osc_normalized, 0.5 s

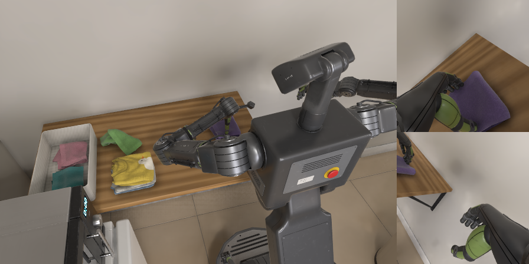R 418 -315 1000, 24 9 -97, 90 36 26, 53, tips 15 13 125, 21 80 125, 4 80 125, -12 81 121, -27 83 110. L 461 74 935, 0 1 -100, -100 7 0, 83, tips 15 2 124, 21 -96 125, 4 -96 125, -13 -96 122, -27 -95 107. Base. Camera -444 442 1863, 68 -19 -71, -29 -95 -3

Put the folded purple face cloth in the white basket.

[0.000, 0.000, 0.000, 0.000, 0.000, 0.000, -0.09, 0.000, 0.000, 0.000, 0.000, 0.000, 0.000, 0.000, 0.000, 0.000, 0.000, 0.000, 0.000, 0.000, 0.000, 0.000, -0.001, -0.003, -0.061, 0.000, 0.000, 0.000, -0.73, 0.000, 0.000, 0.000, 0.000, 0.000, 0.000, 0.000, 0.000, 0.000, 0.000, 0.000, 0.000, 0.000, 0.000, 0.000, 0.000, 0.000, 0.000]
